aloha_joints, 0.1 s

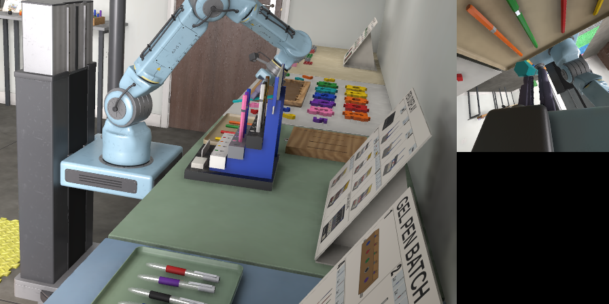R joints 14 31 48 99 -45 111 16, 422 143 113, -53 -11 -84, -16 -96 23, 8. Torso joints 330. Base. Camera 667 -1573 494, -17 93 -31, 97 21 9
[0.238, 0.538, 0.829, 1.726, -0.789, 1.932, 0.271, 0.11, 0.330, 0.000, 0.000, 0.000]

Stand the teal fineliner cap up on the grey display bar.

[0.295, 0.390, 0.769, 1.792, -0.869, 1.868, 0.324, 0.01, 0.330, 0.000, 0.000, 0.000]
